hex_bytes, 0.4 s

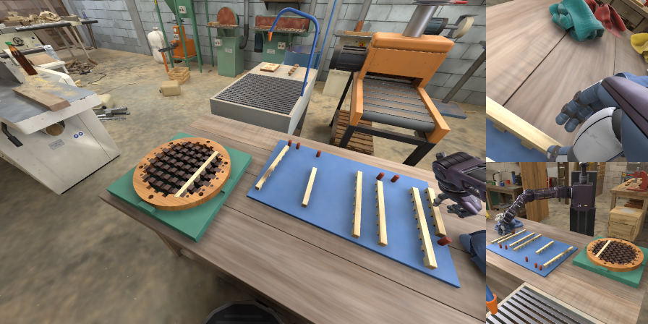R 632 479 287, 9 98 17, 87 1 -49, 23, tips 13 22 104, 20 57 106, 6 57 105, -9 34 55, -18 33 50. Base. Camera 536, 0 70 71, 100 0 0

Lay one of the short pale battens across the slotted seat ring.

8137F87F47FD77F802B80800800800800800800800800800800800800800800800800800800
